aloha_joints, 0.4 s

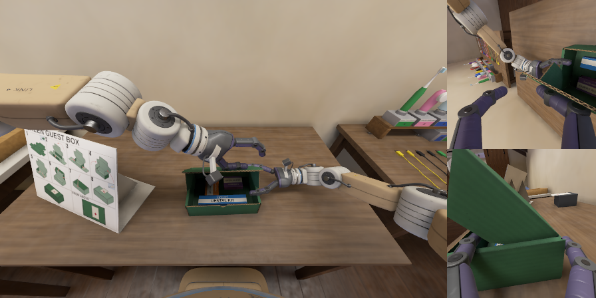R joints 55 36 -85 61 -17 60 141, 443 -106 76, 2 100 -9, 99 -4 -16, 125, tips 0 -72 146, 0 70 147. L joints 105 24 -94 119 -33 -9 102, 362 -72 273, 19 -80 -57, 2 58 -81, 45, tips 0 31 146, 0 -30 147. Torso joints 466. Base. Head 0 44. Camera 107 -1 559, 72 0 -70, 0 -100 0
[1.838, 0.415, -1.643, 2.083, -0.581, -0.155, 1.775, 0.36, 0.000, 0.031, 0.146, 0.000, -0.030, 0.147, 0.962, 0.625, -1.475, 1.063, -0.290, 1.046, 2.459, 0.99, 0.000, -0.072, 0.146, 0.000, 0.070, 0.147, 0.466, 0.000, 0.000, 0.000, 0.002, 0.768]

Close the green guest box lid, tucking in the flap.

[1.670, 0.435, -1.649, 2.172, -0.525, -0.328, 2.024, 0.36, 0.000, 0.031, 0.146, 0.000, -0.030, 0.147, 0.959, 0.623, -1.478, 1.058, -0.287, 1.046, 2.453, 0.99, 0.000, -0.071, 0.146, 0.000, 0.070, 0.147, 0.466, 0.000, 0.000, 0.000, 0.002, 0.767]
